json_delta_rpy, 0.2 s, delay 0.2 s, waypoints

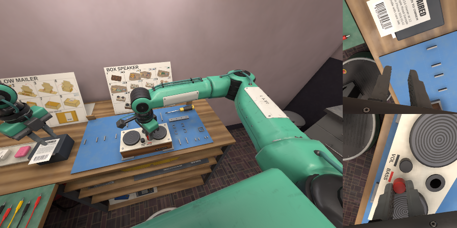R 479 -32 111, 0 -1 -100, 90 43 -1, 19. L 536 344 181, -1 0 -100, 82 -57 0, 27. Base. Camera 133 -25 574, 68 -23 -70, -32 -95 0

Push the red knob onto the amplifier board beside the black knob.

{"right": {"position": {"x": 0.1, "y": 0.5, "z": -10.6}, "rotation": {"roll": -0.2, "pitch": 0.3, "yaw": 0.2}, "grip": 0.00}, "left": {"position": {"x": -0.2, "y": -0.4, "z": 0.3}, "rotation": {"roll": 0.8, "pitch": 0.1, "yaw": -0.1}}, "base": {"forward": 0.0, "left": -0.1, "turn_left": 0.0}}
